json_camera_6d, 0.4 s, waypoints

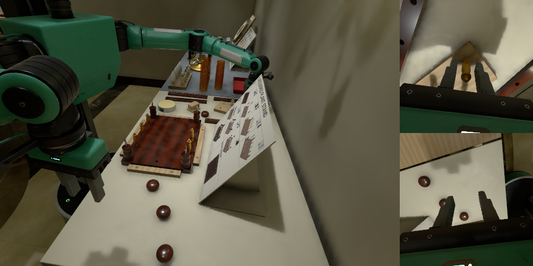R -216 111 383, -5 81 58, -98 -17 14, 43. L 252 -139 1023, -6 81 58, 27 57 -77, 31. Base. Camera 514, 5 -81 -58
{"right": {"position": [-0.216, 0.111, 0.383], "rotation": [-0.214, 0.562, -0.799, -0.976, -0.166, 0.145], "gripper": 0.043}, "left": {"position": [0.252, -0.139, 1.023], "rotation": [0.960, -0.114, 0.255, 0.273, 0.572, -0.773], "gripper": 0.031}, "base": [0.000, 0.000, 0.000]}

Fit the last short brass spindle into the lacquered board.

{"right": {"position": [-0.216, 0.111, 0.383], "rotation": [-0.214, 0.563, -0.799, -0.976, -0.165, 0.145], "gripper": 0.043}, "left": {"position": [0.253, -0.139, 1.023], "rotation": [0.961, -0.120, 0.250, 0.273, 0.573, -0.772], "gripper": 0.000}, "base": [0.000, 0.000, 0.000]}
